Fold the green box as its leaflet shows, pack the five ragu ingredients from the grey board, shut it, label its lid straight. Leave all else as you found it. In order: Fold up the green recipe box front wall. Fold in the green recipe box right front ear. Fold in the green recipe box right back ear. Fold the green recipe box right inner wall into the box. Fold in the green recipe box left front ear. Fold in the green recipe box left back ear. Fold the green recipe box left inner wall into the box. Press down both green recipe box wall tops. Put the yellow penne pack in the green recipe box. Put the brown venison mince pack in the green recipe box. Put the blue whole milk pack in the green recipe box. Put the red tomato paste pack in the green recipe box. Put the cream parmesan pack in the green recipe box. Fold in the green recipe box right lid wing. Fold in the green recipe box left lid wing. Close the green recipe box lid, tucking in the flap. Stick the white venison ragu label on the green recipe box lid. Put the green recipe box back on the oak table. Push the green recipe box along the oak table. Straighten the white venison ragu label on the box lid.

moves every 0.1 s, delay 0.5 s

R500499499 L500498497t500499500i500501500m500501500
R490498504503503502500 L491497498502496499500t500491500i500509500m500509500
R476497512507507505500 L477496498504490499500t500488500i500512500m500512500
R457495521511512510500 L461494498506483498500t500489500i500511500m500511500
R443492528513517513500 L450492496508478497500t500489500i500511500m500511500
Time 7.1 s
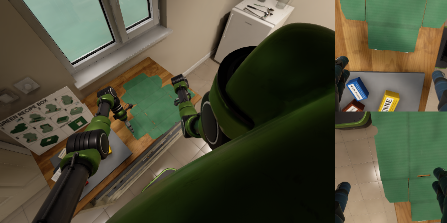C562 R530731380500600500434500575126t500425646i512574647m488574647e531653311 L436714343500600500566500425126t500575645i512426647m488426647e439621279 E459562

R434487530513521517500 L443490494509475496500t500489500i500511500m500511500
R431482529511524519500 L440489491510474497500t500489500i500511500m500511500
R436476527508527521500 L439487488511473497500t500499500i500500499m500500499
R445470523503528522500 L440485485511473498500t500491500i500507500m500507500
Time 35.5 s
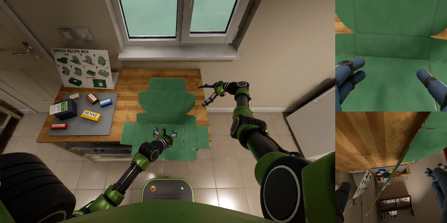C561 R561696388418556490515504401116t500433646i512566647m488566647e580637301 L496709329500565576598514489097t500558646i512444647m488444647e430655220 E500560

R471502475519475480500t500513500i500487500m500487500 L487522456495526524500i500498500
R466503477519475480500t500512500i500488500m500488500 L490528464495525526500t500501500i500499500m500499500
R462504478518474480500t500512500i500488500m500488500 L491534473496524527500
R458507477517474480500t500504500i500497500m500497500 L488538486499523526500
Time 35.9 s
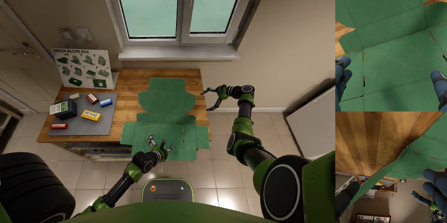C561 R563697378431572490536522409093t500445645i512554646m488555646e575647289 L491712314504566575587535465126t500574646i512428647m488428647e422650212 E500560

R454510475517474480500t500513498i500490499m500490499 L484537497502521524500
R450514472516474479500t500501500i500499500m500499500 L487527502502515516500
R446519469516474479500t500512498i500490499m500490499 L492515501501509509500
R443526465515474478500t500498501i500500501m500499501
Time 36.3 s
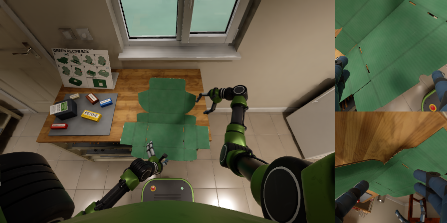C561 R554699370452587491565528429064t500459645i512540647m488541647e568652280 L488721301506571570560554441126t500575645i512426646m488426646e417648212 E500560

R441533460515475478500
R443540457516475478500
R449546458516476479500m500501500 L500499500
R464552467513481485500
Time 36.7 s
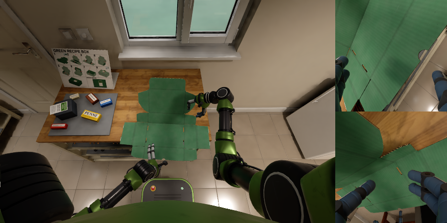C561 R536704361479598499590519460047t500469644i512532646m488533646e560656270 L484731301504571570535565432126t500575645i512426646m488426647e419650215 E500560

R479555478508487491500
R491551489504494496500
R497545495
R500536498
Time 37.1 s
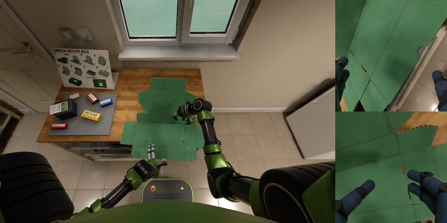C561 R521715350500599511599502484052t500465646i512534647m488534647e556659257 L484731301504571570534565432126t500575645i512426646m488426647e420650215 E500560

R501528498
R501518498
hold
Rt500497501
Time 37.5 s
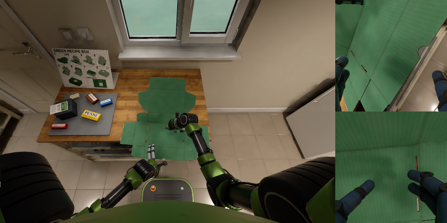C561 R516732345507598518600494495052t500465646i512534647m488534647e555659254 L484731301504571570534565432126t500575645i512426646m488426647e420650215 E500560

hold
Rt500496502
hold
Rt500495502
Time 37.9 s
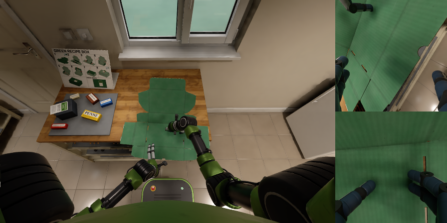C560 R515736347505598520600496495050t500467644i512534647m488535646e555659256 L484731302504571570534565432126t500575645i512426646m488426647e420650217 E500560

hold
Rt500494502 L501500503
hold
Rt500493503
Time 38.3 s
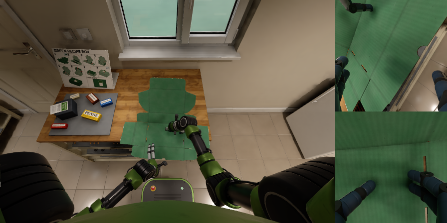C560 R515736346504598519600496495050t500467644i512534647m488535646e555659256 L484731302504571570534565432126t500575645i512426646m488426647e420650216 E500560

hold
Rt500492503m500499502 L500500502
hold
Rt500491502
Rm500500501 L501502504
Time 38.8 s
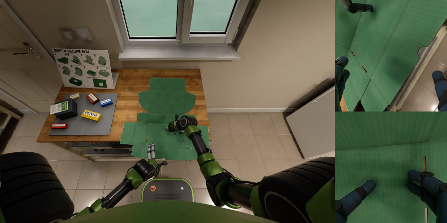C560 R515736346504598519600497496050t500467645i512534647m488535646e555659256 L484731302504571570534565432126t500575645i512426646m488426647e420650216 E500560

L506508514500499501500
Rt500491502 L512513526501498501500
Rt500490501 L516512537
Rm500501500 L517506539
L512496530
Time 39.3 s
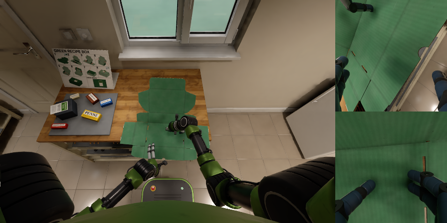C560 R515736346504598519600497496051t500466646i512534647m488534647e555659256 L484731303504571570534565432126t500575645i512426646m488426647e420650216 E500560

Rt500490501 L506488517
Rm500502501 L502481508t500497501
Rt500490502 L500477505t500496502
Rm500503501 L500474505t500494503
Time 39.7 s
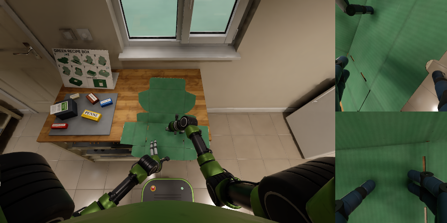C560 R515736346504598519600497495051t500466645i512534647m488533647e555659256 L488734312502570571534566433126t500577644i512426646m488426647e428654222 E500560

R501513497 L500472507t500493503
Rt500489502m500503501 L501471510
Rm500504501 L501471514t500492503
L501473518t500492503
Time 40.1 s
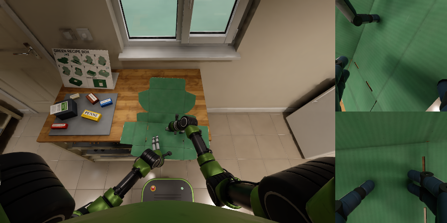C560 R515736346504598519600497495051t500465645i512534647m488533646e555659256 L489729315503570571534566433126t500579644i512426646m488426647e430655224 E500560

L501476521
Rt500488502 L501479524t500493503
Rm500505501 L501483527
L501487529
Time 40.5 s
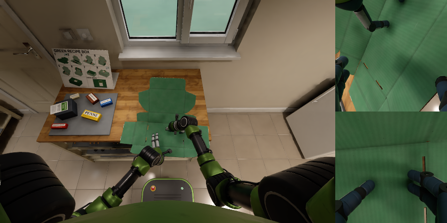C560 R515736346504598519600497495051t500465645i512534647m488533646e555659256 L490720318503570571534566433126t500576645i512426646m488426647e430655223 E500560

L502491530
Rt500488501 L502495530t500493503
Rt500487501m500506501 L501498529
L501501527
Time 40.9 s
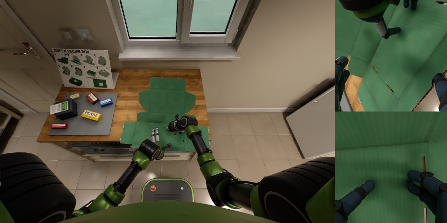C560 R515736346504598520600497495051t500465646i512534647m488533646e555659256 L490715324503571571534566433126t500576645i512426646m488426647e434656226 E500560

L501504525t500492504
L501507523t500491504
Rm500507501 L501507520
L500505515t500491503
